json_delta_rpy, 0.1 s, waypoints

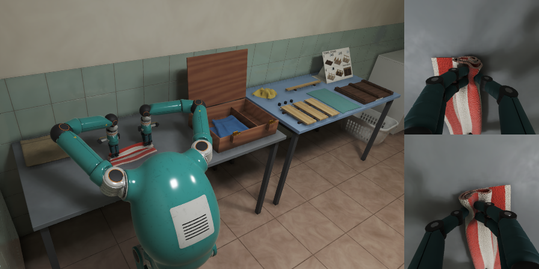R 524 -112 36, 9 -1 -100, -100 1 -9, 8, tips 0 -13 147, 12 12 147, -12 12 147. L 506 99 36, 7 1 -100, 100 -1 7, 9, tips 0 14 147, 12 -12 147, -12 -13 147. Base. Camera -911 523 1153, 67 -49 -55, -55 -83 8

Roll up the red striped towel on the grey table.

{"right": {"position": {"x": -0.5, "y": -1.0, "z": 2.2}, "rotation": {"roll": 0.1, "pitch": -8.2, "yaw": 0.0}, "grip": 0.00, "thumb": {"thumb_x": 0.0, "thumb_y": 18.9, "thumb_z": -8.8}, "index": {"index_x": 0.0, "index_y": -14.0, "index_z": -5.6}, "middle": {"middle_x": 0.0, "middle_y": -13.8, "middle_z": -4.8}}, "left": {"position": {"x": -0.8, "y": 0.3, "z": 2.2}, "rotation": {"roll": -0.3, "pitch": -7.9, "yaw": 0.0}, "grip": 0.00, "thumb": {"thumb_x": 0.0, "thumb_y": -1.5, "thumb_z": -0.5}, "index": {"index_x": 0.0, "index_y": 5.2, "index_z": -1.1}, "middle": {"middle_x": 0.0, "middle_y": 6.3, "middle_z": -1.0}}, "base": {"forward": 0.3, "left": 0.0, "turn_left": 0.0}}
